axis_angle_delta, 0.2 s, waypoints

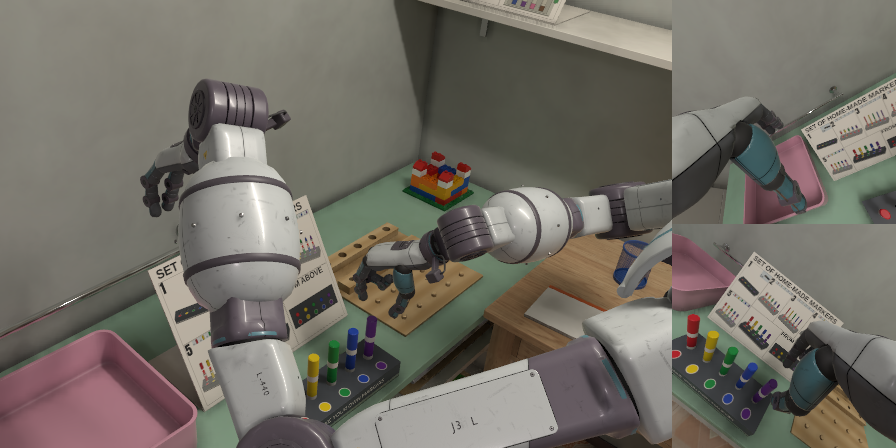R 602 -12 193, 12 2 -99, 99 12 12, 31, tips 21 22 153, 22 93 154, 9 54 92. L 753 316 464, 0 0 -100, -100 0 0, 119, tips 22 14 152, 30 -130 154, 6 -130 154. Base. Camera 22 889 1050, 52 -67 -54, -77 -64 6

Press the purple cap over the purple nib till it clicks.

right position: -2.3 -0.3 0.4; rotation: 0.06 -1.00 0.00 7.8; gripper: 3.1; thumb: 0.0 0.0 0.0; index: 0.0 0.0 0.0; middle: 0.0 0.0 0.0
left position: -0.1 0.0 0.1; rotation: 0.73 -0.68 0.06 0.1
base: 0.0 0.0 0.0
